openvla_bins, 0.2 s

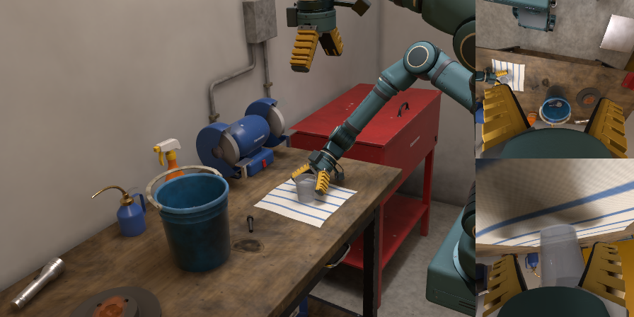R 217 89 1481, -61 78 -12, 54 30 -79, 81. L 154 -183 895, 11 90 41, -61 39 -69, 87. Camera 758, -11 -90 -41

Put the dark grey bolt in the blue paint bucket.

128 128 128 128 128 128 236 128 128 128 128 128 128 254
